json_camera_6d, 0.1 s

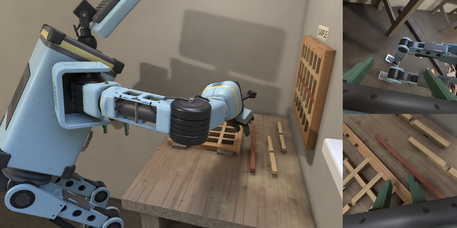R 276 66 1003, 39 66 64, 64 31 -71, 34. L -275 89 1296, 15 92 -36, -75 -14 -64, 110. Camera 1300, -2 -92 -38
{"right": {"position": [0.276, 0.066, 1.003], "rotation": [0.662, -0.687, 0.300, 0.638, 0.306, -0.707], "gripper": 0.034}, "left": {"position": [-0.275, 0.089, 1.296], "rotation": [0.642, -0.369, -0.672, -0.753, -0.136, -0.644], "gripper": 0.110}}

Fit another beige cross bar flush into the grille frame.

{"right": {"position": [0.296, 0.077, 0.978], "rotation": [0.564, -0.731, 0.384, 0.751, 0.260, -0.607], "gripper": 0.034}, "left": {"position": [-0.275, 0.090, 1.296], "rotation": [0.642, -0.369, -0.672, -0.752, -0.136, -0.644], "gripper": 0.110}}
